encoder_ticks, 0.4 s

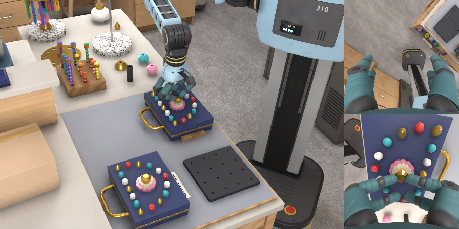R joints 86 78 -91 121 -93 86 -106, 397 -309 76, 0 0 -100, 86 -51 0, 14, tips 19 -15 109, 19 15 109, -19 10 107, -19 -10 107. L joints 145 38 -126 84 -50 98 -55, 473 233 343, 0 0 -100, 0 -100 0, 112, tips 19 66 131, 19 -66 131, -19 -66 131, -19 66 131. Torso joints 618. Base. Camera 1408 128 920, -71 -31 -64, -42 90 3
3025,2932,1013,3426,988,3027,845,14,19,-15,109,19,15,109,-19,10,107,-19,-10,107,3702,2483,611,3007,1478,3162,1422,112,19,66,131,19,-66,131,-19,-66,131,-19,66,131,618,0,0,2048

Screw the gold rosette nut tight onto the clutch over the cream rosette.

3040,2921,992,3461,981,3021,1612,0,19,-10,106,19,6,104,-19,7,105,-19,-7,104,3700,2483,610,3008,1478,3160,1422,112,19,66,131,19,-66,131,-19,-66,131,-19,66,131,618,0,0,2048
